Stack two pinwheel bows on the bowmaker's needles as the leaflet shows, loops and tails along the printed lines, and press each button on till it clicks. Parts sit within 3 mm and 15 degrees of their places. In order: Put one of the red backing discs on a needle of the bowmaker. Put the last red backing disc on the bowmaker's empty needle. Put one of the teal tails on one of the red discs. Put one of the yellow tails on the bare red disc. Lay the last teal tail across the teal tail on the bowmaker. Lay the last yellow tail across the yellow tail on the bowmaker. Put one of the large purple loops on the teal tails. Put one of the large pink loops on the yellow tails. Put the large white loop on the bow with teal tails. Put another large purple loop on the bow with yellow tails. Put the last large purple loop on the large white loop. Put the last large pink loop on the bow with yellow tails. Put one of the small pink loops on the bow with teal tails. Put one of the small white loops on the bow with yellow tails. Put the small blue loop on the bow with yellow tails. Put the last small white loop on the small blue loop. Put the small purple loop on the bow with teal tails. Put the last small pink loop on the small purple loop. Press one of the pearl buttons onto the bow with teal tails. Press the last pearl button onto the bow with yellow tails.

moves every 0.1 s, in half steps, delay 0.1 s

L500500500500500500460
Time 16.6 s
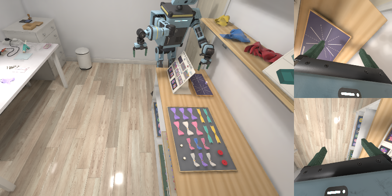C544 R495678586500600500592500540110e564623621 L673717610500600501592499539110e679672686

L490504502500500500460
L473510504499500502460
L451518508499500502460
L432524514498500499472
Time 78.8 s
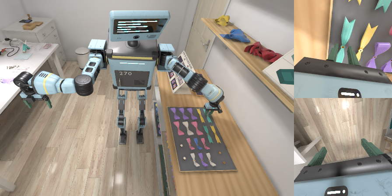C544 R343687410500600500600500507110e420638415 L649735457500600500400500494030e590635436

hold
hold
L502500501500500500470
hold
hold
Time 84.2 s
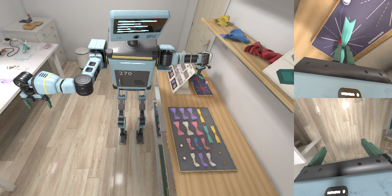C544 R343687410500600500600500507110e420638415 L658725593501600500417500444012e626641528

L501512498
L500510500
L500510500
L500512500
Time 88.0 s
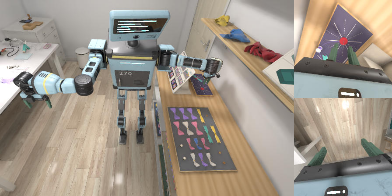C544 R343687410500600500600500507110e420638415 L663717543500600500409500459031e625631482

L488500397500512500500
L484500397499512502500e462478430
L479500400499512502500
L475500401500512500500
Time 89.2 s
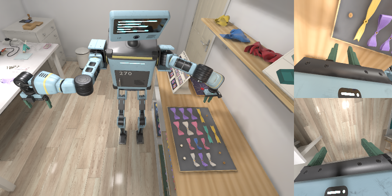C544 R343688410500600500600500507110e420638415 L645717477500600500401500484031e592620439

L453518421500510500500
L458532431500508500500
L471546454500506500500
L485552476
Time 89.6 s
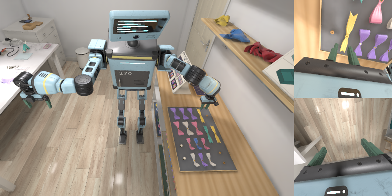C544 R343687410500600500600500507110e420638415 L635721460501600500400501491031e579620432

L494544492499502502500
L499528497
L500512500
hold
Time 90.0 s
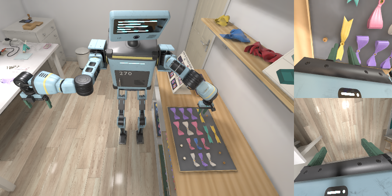C544 R344687410500600500600500507110e420638415 L633730456500600500400500493031e579627431

hold
hold
hold
L504512499
L504522499
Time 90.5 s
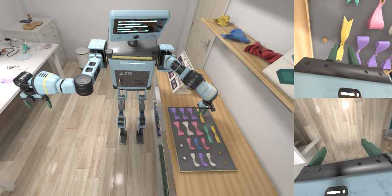C544 R343687410500600500600500507110e420638415 L634731456500600500400500493031e579628431

L504524501
L501518498
L500512500e508502503
hold
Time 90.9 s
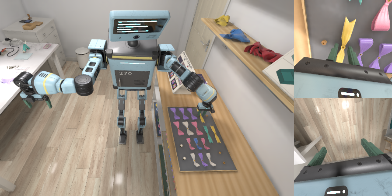C544 R343687410500600500600500507110e420638415 L634735456500600500400500493031e581630431

hold
hold
L500500500500500500470
hold
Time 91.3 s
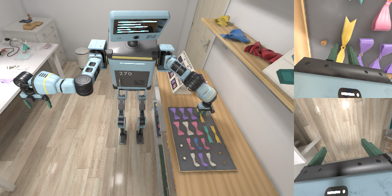C544 R343687410500600500600500507110e420638415 L634735456500600500400500493031e581630431

hold
hold
L500504500
hold
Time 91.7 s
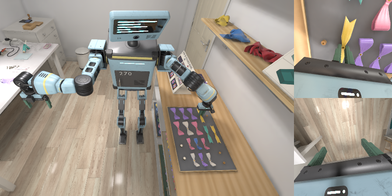C544 R343687410500600500600500507110e420638415 L634735457500600500400500493012e581630431

hold
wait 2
L500500500500500500510
L500500500500500500506
hold
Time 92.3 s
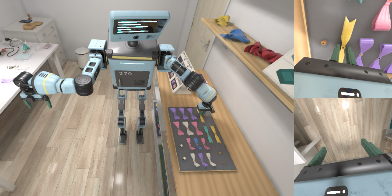C544 R343687410500600500600500507110e420638415 L634735457500600500400500493021e581630431

hold
hold
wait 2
L500486500
L500474500
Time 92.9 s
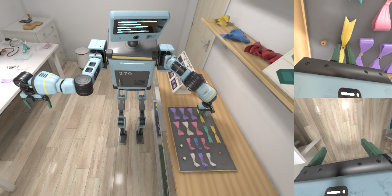C544 R343687410500600500600500507110e420638415 L634734457500600500400500493018e581629431

L500472500
L500480500500500500513
L500490500
hold
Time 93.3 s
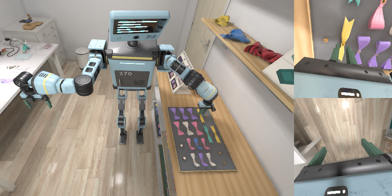C544 R343687410500600500600500507110e420638415 L634730457500600500400500493031e580626431

hold
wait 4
L501512498
L499524497
L500526500
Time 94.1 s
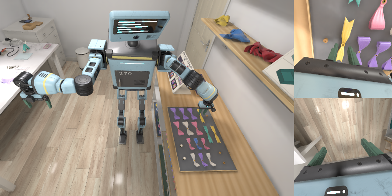C544 R343687410500600500600500507110e420638415 L634731456500600500400500493031e580627431

L500522500
L500512500
L500504500
hold
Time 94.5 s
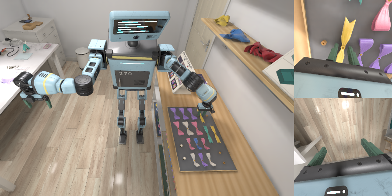C544 R343687410500600500600500507110e420638415 L634735456500600500400500493031e581630431

L500502500500500500470
hold
hold
hold
hold
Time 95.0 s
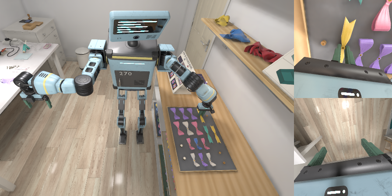C544 R343687410500600500600500507110e420638415 L634735456500600500400500493014e581631431

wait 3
L500480500
L502458501
L504438508499498502500e493456502
L513430519500496500500e501450509
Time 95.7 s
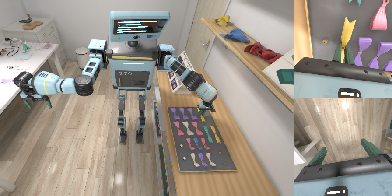C544 R343687410500600500600500507110e420638415 L634729456500600500400500493012e579625431

L526438541500492500500e520460517
L540454564502488501500e538478524
L548476582501486503500e559496533
L552490589500484500500e569506540
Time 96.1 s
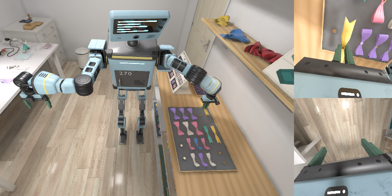C544 R343688410500600500600500507110e420638415 L639718465500600500401500487012e583619434

L548498594500484500500e569510545
L543500597500482500500e566512548
L541500598501482498500
L538500599501482498500
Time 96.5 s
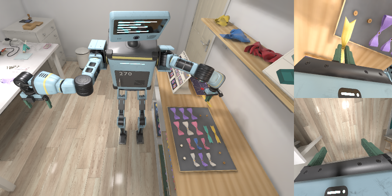C544 R343687410500600500600500507110e420638415 L651716488499600500404499473012e602622447

L534500600500482500500
L529500603500482500500
L524500605501482498500e553514569
L520500604501482498500e548510571
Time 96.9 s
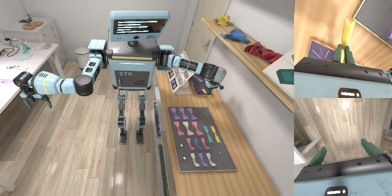C544 R343687410500600500600500507110e420638415 L658717511499600500408499460012e614626461

L515500604500484500500e545514574
L513502604500484500500
L509504598501486498500
L506506589501488498500
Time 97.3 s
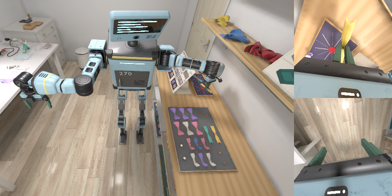C544 R343688410500600500600500507110e420638415 L661717534499600500414500449012e623630477

L502512568500492500500
L500518544500494500500
L500522519
L501522504
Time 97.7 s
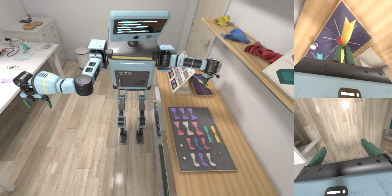C544 R343687410500600500600500507110e420638415 L661720547500600500417500444012e626633486

L501514498
L500504500500498500500
hold
hold
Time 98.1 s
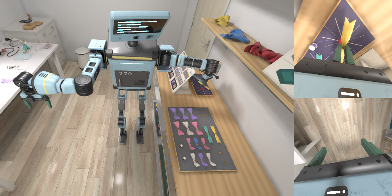C544 R343687410500600500600500507110e420638415 L661722547500600500417500444012e626633487

hold
L498504499
L498508499
L500510500
L500510500
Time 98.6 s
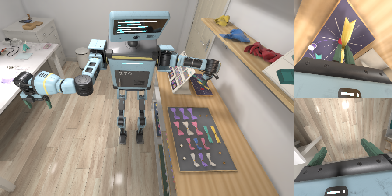C544 R343687410500600500600500507110e420638415 L661723547500600500418500443012e626633487

L500512500
L500512500
L500512500
L500510500
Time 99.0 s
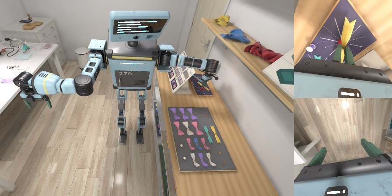C544 R343687410500600500600500507110e420638415 L661726547500600500418500443012e627634488

L500510500
L500512500
L500512500
L500510500
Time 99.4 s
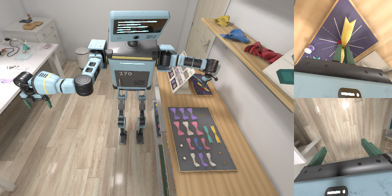C544 R343687410500600500600500507110e420638415 L661728547500600500418500443012e627634489

L500510500
L500512500
L500512500
L500510500
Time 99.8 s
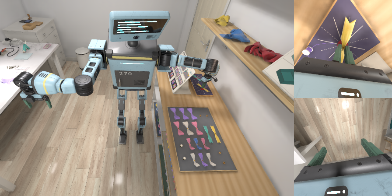C544 R343687410500600500600500507110e420638415 L661731547499600500418500443012e627635490

L500510500
L500510500
L500508500
L500506500
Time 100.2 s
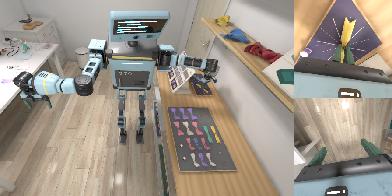C544 R343687410500600500600500507110e420638415 L661733547500600500418500443012e627635492

hold
L500500500
hold
hold
L500500500500500500510
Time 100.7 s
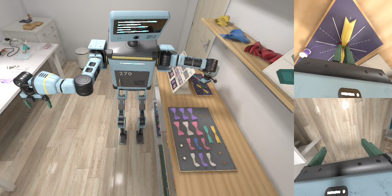C544 R343687410500600500600500507110e420638415 L661734547499600500418500443012e628636492

L500500500500500500507
hold
hold
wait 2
L500480500
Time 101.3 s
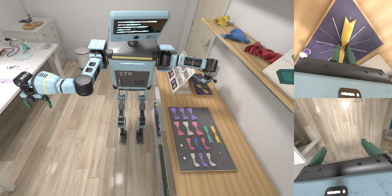C544 R343687410500600500600500507110e420638415 L661734547499600500418500443019e628636492

L500460500
L499446497
L499440491500500500512
L498448468500504500500e488480456
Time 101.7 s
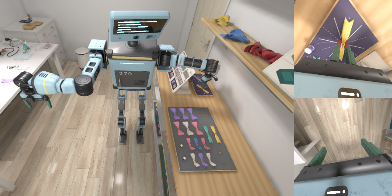C544 R343687410500600500600500507110e420638415 L661724546500600500418500443019e626633486

L498462438500506500500e481474443
L497478415500508500500
L494488399499510502500
L492496394499510502500
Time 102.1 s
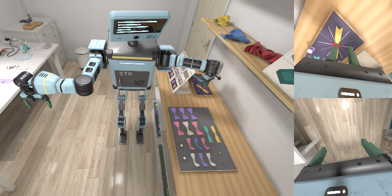C544 R343687410500600500600500507110e420638415 L661717534500600500415500447031e622629476

L490500393500510500500
L490500393500512500500
L488500392500512500500e453484438
L487500394500512500500e453484444
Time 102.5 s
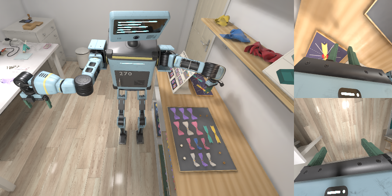C544 R343687410500600500600500507110e420638415 L658717508500600500411500455031e611625456

L486500392499512502500e449486445
L485502394499512502500e446492446
L485500394500514500500e447496450
L483500395500514500500e446498454
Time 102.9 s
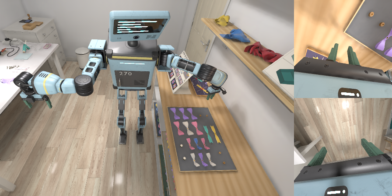C544 R343687410500600500600500507110e420638415 L656717487499600500407500462031e602623447

L481500394500514500500e446498459
L478500396500512500500e447498463
L476500395500512500500e448504466
L476500395498512499500e451502471
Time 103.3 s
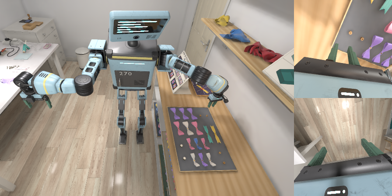C544 R343687410500600500600500507110e420638415 L651717461500600501404500473031e587623436

L476502397500514500500
L474500396500514500500
L472500396499512502500
L472500396497510501500e463510483
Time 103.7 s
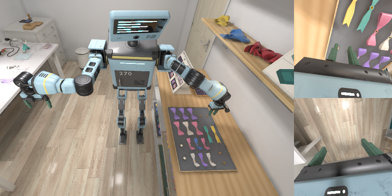C544 R343687410500600500600500507110e420638415 L646717441500600501402500482031e579625431

L471504397498510499500e468510487
L473514404500510500500e474522489
L474528415500510500500e482532492
L479546442500508500500
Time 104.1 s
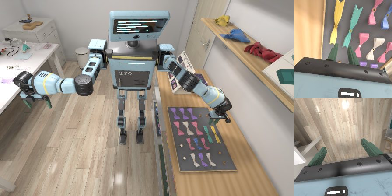C544 R343687410500600500600500507110e420638415 L640718419499600500401499489031e572629428

L490550467498504499500
L498544489498502499500
L501530498
L500514500
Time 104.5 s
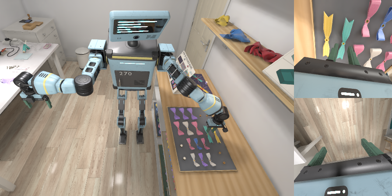C544 R344687410500600500600500507110e420638415 L637729410500600500400500494031e572638428

hold
hold
hold
hold
L497512501
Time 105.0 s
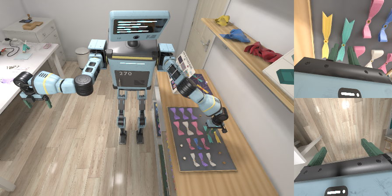C544 R343687410500600500600500507110e420638415 L637730410500600500400500494031e572638428

L496524501
L497526501
L500520500
L500512500
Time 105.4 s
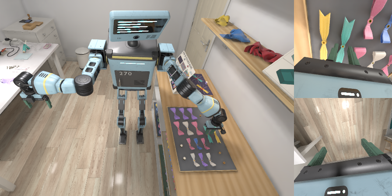C544 R343687410500600500600500507110e420638415 L637734410500600500400500494031e572642428

hold
hold
L500500500500500500493
hold
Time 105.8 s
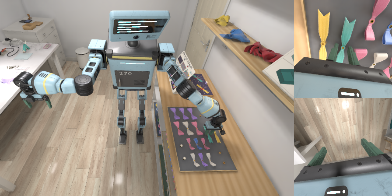C544 R343687410500600500600500507110e420638415 L637735410500600500400500494031e572642428

hold
L500500500500500500493
hold
L500500500500500500493
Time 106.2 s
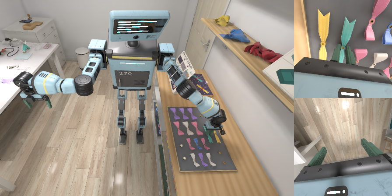C544 R343687410500600500600500507110e420638415 L637735410500600500400500494017e572642428

hold
L500500500500502500496
Le504494501
L500500500500500500496
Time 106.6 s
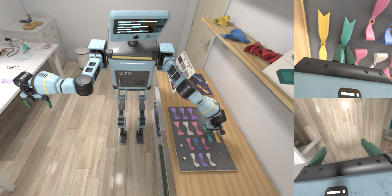C544 R343687410500600500600500507110e420638415 L637735410500600500400500495012e572642428

hold
hold
L500482500
L499462502
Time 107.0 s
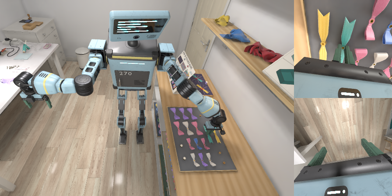C544 R343687410500600500600500507110e420638415 L637735410500600500400500494012e573642428

L502440507
L508432520500502500500e496448499
L519436544502504501500e505444504
L528452568502506501500
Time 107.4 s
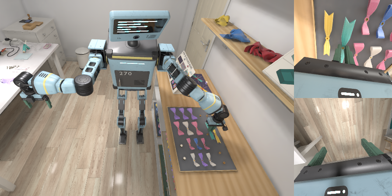C544 R343687410500600500600500507110e420638415 L638724412500600500400500495012e571633427

L532474587500506500500
L535488596500506500500
L534498600502508501500e542480520
L532500599500508500500
